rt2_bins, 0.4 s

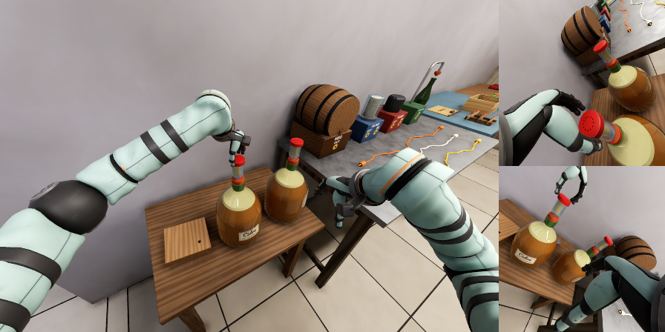R 385 -256 1041, 0 0 -100, 100 0 0, 81, tips 13 -10 103, 18 89 104, 3 90 105. L 589 -59 1063, 0 0 -100, -88 47 0, 55, tips 13 -6 105, 18 -74 106, 4 -73 105. Base. Camera 145 -16 1387, 77 -14 -63, -17 -99 2

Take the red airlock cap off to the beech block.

0 128 128 128 128 128 128 0 128 128 128 128 128 128 128 128 128 128 128 122 128 128 128 79 128 127 128 128 128 128 128 129 128 128 128 128
